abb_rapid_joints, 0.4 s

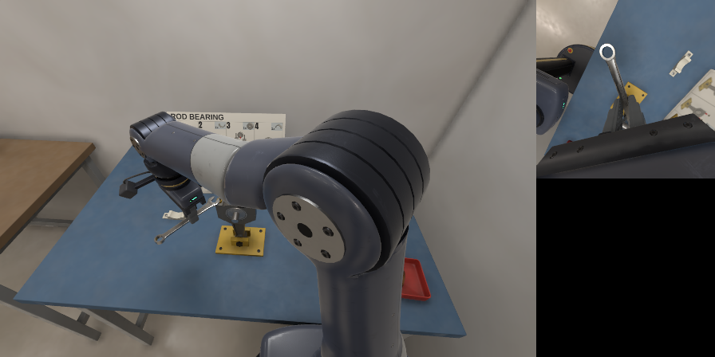R joints -51 26 76 -1 78 -87, 346 354 233, 0 -2 -100, 66 75 -1, 13. Torso joints 515. Base. Head 2 45. Camera 22 158 692, 70 3 -71, 4 -100 0
MoveAbsJ [-51.3,26.4,76.2,-0.5,78.1,-87.0], vmax, fine, tool0;
g_MoveTo 13.0;
Set_torso [514.7];
Set_base [0.0,0.0,0.0];
Set_head [2.4,45.3];

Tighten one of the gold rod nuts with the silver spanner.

MoveAbsJ [-51.2,26.9,76.9,-0.2,76.6,-87.1], vmax, fine, tool0;
g_MoveTo 0.0;
Set_base [0.0,-0.1,0.0];
